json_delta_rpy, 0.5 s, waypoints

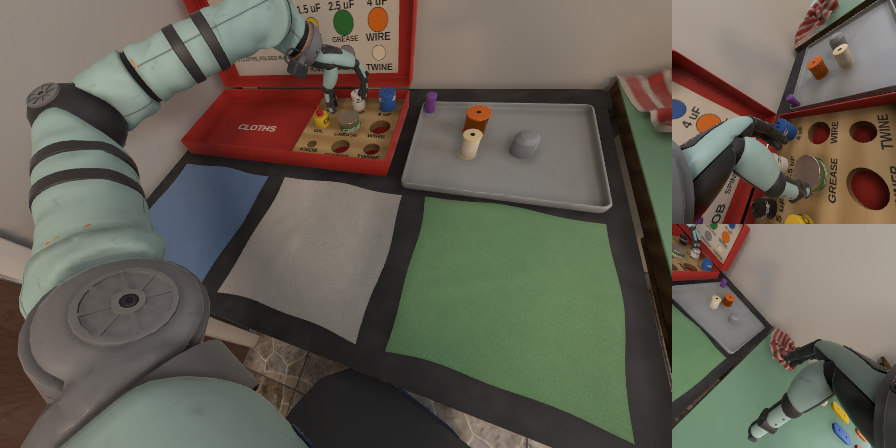R 477 -203 272, 0 0 -100, 96 29 0, 81, tips 13 -10 103, 18 89 104, 3 90 105. L 598 374 82, 0 0 -100, -90 43 0, 57, tips 13 -5 105, 18 -74 106, 4 -74 105. Base. Head 38 42. Camera 226 52 385, 33 46 -83, 58 -79 -20

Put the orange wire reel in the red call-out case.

{"right": {"position": {"x": 0.1, "y": 0.0, "z": -0.1}, "rotation": {"roll": 0.1, "pitch": 0.0, "yaw": 0.0}}, "left": {"position": {"x": 26.7, "y": -64.3, "z": 20.7}, "rotation": {"roll": 0.1, "pitch": 0.1, "yaw": 0.0}, "grip": 0.71, "thumb": {"thumb_x": 0.1, "thumb_y": 0.3, "thumb_z": 0.0}, "index": {"index_x": 0.1, "index_y": -0.2, "index_z": 0.0}, "middle": {"middle_x": 0.0, "middle_y": 0.2, "middle_z": 0.0}}, "head": {"pan": 0.1, "tilt": -0.2}}
